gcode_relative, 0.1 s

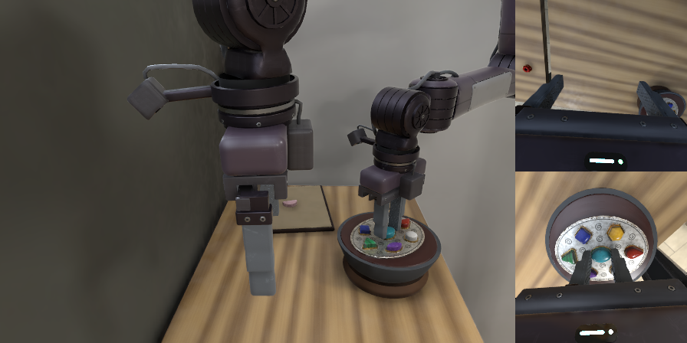R 296 -56 97, 0 0 -100, -78 -62 0, 28. L 486 194 259, 0 0 -100, 0 -100 0, 110. Base. Camera 457 473 461, 10 -90 -42, -99 -8 -7

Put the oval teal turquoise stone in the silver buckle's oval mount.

T1 G91 G1 X0.0 Y0.0 Z0.0 A0.0 B0.0 C0.0 S43.1
